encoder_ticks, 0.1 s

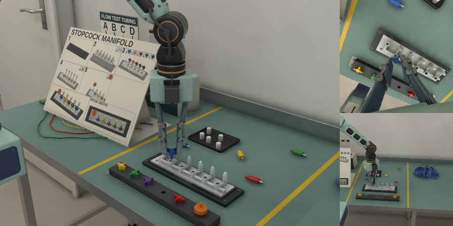R joints -11 40 -44 115 42 42 77, 427 -181 78, 0 0 -100, 69 -72 0, 21. Torso joints 347. Base. Camera -179 -740 520, 67 62 -40, 68 -73 -1
1924,2504,1548,3359,2523,2525,2924,21,347,0,0,2048

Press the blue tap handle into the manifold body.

1931,2513,1560,3362,2533,2513,2916,0,347,0,0,2048
